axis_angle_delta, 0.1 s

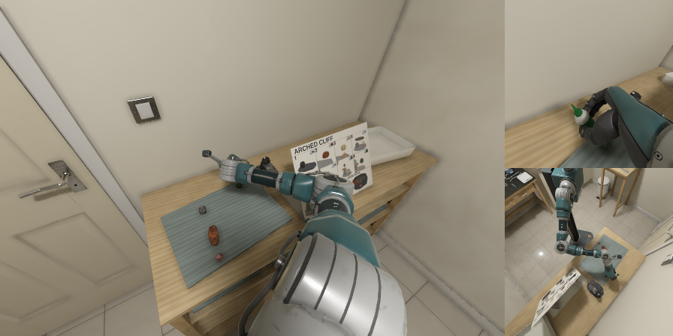R 544 -550 96, 50 -6 -86, 15 -98 16, 24, tips 15 26 124, 24 65 125, 6 64 125, -10 43 56, -22 42 51. Base. Head -57 41. Camera 98 -77 672, 41 -63 -66, -84 -54 0

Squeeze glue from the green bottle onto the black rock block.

position: 1.8 2.6 -1.1; rotation: 0.37 -0.93 -0.02 14.5; gripper: 0.9; thumb: 0.2 1.8 -0.5; index: -0.1 -0.9 -0.3; middle: 0.0 -0.6 -0.2; ring: 0.0 0.0 0.0; little: 0.0 0.0 0.0
base: 0.0 0.0 0.0
head: 0.1 0.0
